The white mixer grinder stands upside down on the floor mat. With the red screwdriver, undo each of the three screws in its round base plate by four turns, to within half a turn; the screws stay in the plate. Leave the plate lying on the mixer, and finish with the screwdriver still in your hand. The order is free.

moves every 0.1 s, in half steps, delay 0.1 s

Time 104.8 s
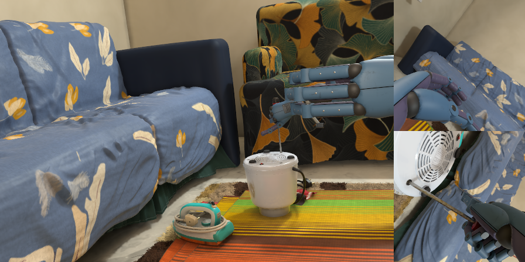C511 R563575651460534585411505456000t560616588i522536558m505535551r488534547e718542602 L536515389454508588589506546050t515491644i523426642m506426642r489425637e678523289

R470516485503420503500
R473516482502422504500e499370575
R476516479500422503500e495418543
R481516473502420501500e489458522
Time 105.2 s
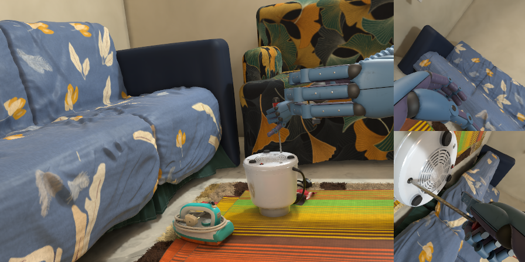C511 R555575646421533552446505416000t560616588i522536558m505535551r488534547e715512624 L536515389454508588589506546050t515491644i523426642m506426642r489425637e678523289

R485516471502418501500e478478513
R489518470502416501500e465488510
R493518471502420501500e454492508 L497504500
R497516476500434503500e461488509
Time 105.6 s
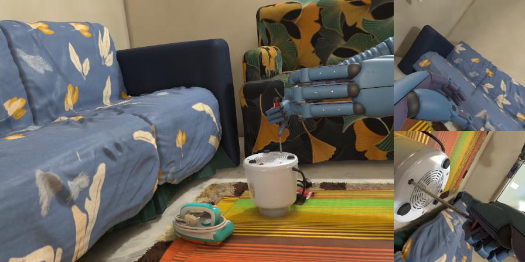C511 R552575637406534501501506400000t560616588i522536558m505535552r488533547e702511626 L536515389454508588589506546050t515491644i523426642m506426642r489425637e678523289

R499512483500450503500e479482509
R499498492500472503500
R499482502500496503500
R497482513500524503500
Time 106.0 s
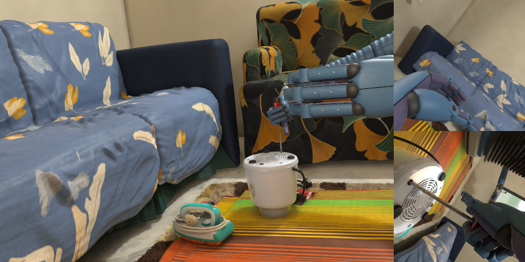C511 R552574632410534474530505405000t560616588i522536558m506535552r488533547e689513625 L536515389454508588589506546050t515491644i523426642m506426642r489425637e678523289

R499494523500550503500 L499504502
R505506531500568503500
R508504536499580502500
R513504534499586502500
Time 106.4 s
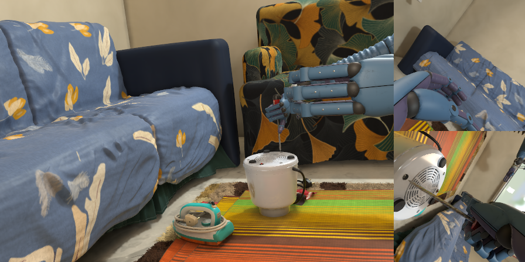C511 R552572639406533509492506400000t560616588i522536558m506535552r488533547e701510626 L536515389454508588589506546050t515491644i523426642m506426642r489425637e678523289

R518506531500586500500 L498506499
R522506529500586500500 L498506499
R526506525500588500500
R533508520500590500500
